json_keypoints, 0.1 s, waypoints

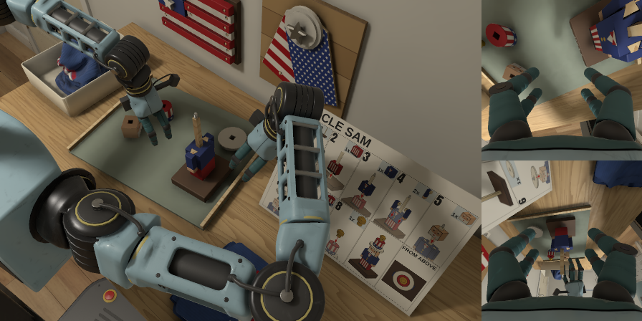R 402 -298 240, 6 37 -93, -99 17 0, 76, tips 19 -46 131, 19 46 131, -19 46 131, -19 -47 131. L 410 -10 158, 9 -3 -100, -48 -87 -2, 65, tips 19 40 132, 19 -41 131, -19 -41 131, -19 40 131. Base. Camera -70 -560 935, 51 32 -80, 53 -85 -1
{"right": {"points": [394.2, -341.6, 351.5, 448.9, -305.7, 240.1, 354.6, -289.8, 240.0], "thumb": [18.6, -45.9, 131.2], "index": [18.6, 46.0, 131.0], "middle": [-18.6, 46.3, 131.1], "ring": [-18.6, -46.6, 131.4]}, "left": {"points": [398.9, -6.9, 277.7, 389.6, -47.0, 157.4, 430.5, 27.0, 159.3], "thumb": [18.7, 40.2, 131.5], "index": [18.6, -40.5, 131.2], "middle": [-18.6, -40.6, 131.4], "ring": [-18.6, 40.4, 131.5]}, "base": [0.0, 0.0, 0.000]}

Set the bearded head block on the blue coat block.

{"right": {"points": [394.2, -342.5, 351.2, 448.9, -306.7, 239.8, 354.5, -290.7, 239.7], "thumb": [18.6, -45.8, 131.2], "index": [18.6, 46.7, 130.9], "middle": [-18.6, 46.1, 131.1], "ring": [-18.6, -46.3, 131.4]}, "left": {"points": [474.6, 65.2, 223.6, 410.1, 86.9, 116.0, 481.0, 133.0, 116.1], "thumb": [18.7, 40.2, 131.6], "index": [18.6, -41.2, 131.4], "middle": [-18.6, -40.2, 131.4], "ring": [-18.6, 40.0, 131.5]}, "base": [0.2, -0.5, 0.000]}
